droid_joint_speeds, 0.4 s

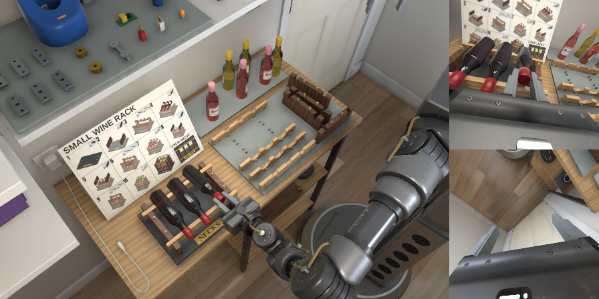R joints 141 54 -142 119 -71 21 -172, 431 -420 291, 0 0 -100, 68 74 0, 110. L joints 31 87 -94 113 44 -9 -111, 461 507 134, 93 -17 -31, -18 -98 0, 24. Torso joints 875. Base. Camera 135 903 1216, 34 -42 -84, -78 -62 0

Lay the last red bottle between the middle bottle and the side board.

[0.00, 0.00, 0.00, 0.00, 0.00, 0.00, 0.00, 0.00, 0.03, 0.01, 0.05, -0.01, -0.39, -0.10, 0.10, 1.00, 0.000, 0.000, 0.000, 0.000]
